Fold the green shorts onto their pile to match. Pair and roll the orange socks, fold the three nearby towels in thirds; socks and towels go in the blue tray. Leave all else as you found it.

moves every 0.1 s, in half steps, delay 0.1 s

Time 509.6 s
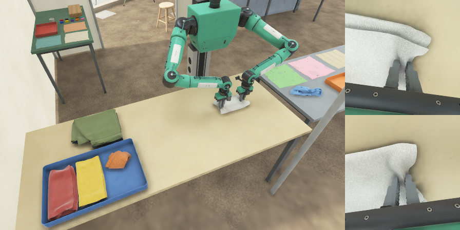C546 R587763533500600500406500465012e495694528 L629763549500600500594500534012e706682595

R497426491500492500500 L494426503500492500500e507460490
R498422480501484501500 L492420500501484499500
R496426465501478501500 L486426494501478499500
R497440456500474500500 L480438491500474500500
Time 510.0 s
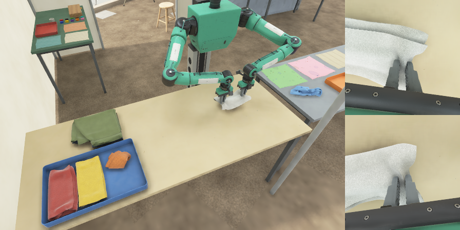C546 R587748530500600500409500458012e494686525 L628748549500600500591500542012e707674593

R497448448499470501500 L473448490500470500500
R498454443499466501500 L470456490501466499500
R500462445500466500500e503464489 L471462487501466499500
R502468448500468500500 L471468484499468499500
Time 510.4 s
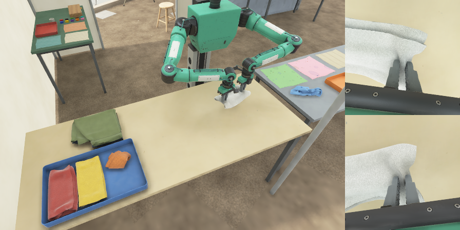C546 R586736517500600501423501436011e493678523 L621736545500600500577500563012e703672588

R502474451499468501500 L469474485499468499500
R504476452497468500500 L469478485500468500500
R504480452499468499500 L468480484500468500500
R505482453500468500500 L468484484500468500500
